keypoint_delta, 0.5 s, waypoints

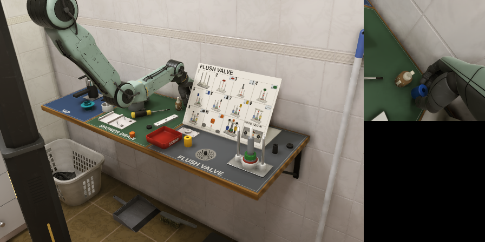R -5 759 1631, 13 99 -5, 37 0 93, 33, tips 20 29 148, 30 82 149, 8 81 149, -14 48 80. Base. Camera 802, -3 47 88, 100 6 0

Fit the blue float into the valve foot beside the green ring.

R500499500507501518493501482t500503500i500496500m500497500r500500499 B500500500
